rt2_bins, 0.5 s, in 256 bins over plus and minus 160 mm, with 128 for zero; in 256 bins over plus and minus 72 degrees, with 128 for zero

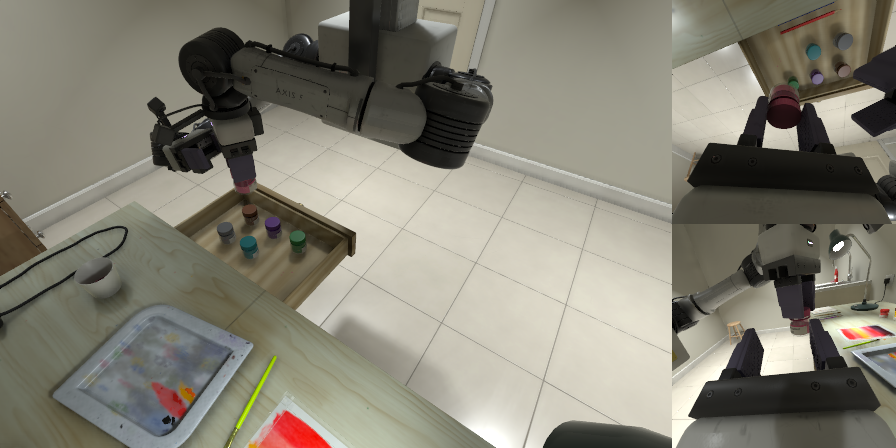R 502 -84 300, -2 95 30, 100 2 1, 58. L 525 15 316, 0 0 -100, -50 -87 0, 38. Base. Camera 839 443 661, -59 -42 -69, -58 82 0

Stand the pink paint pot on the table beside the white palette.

0 132 71 133 128 128 128 97 195 119 72 128 128 142 255 128 128 128
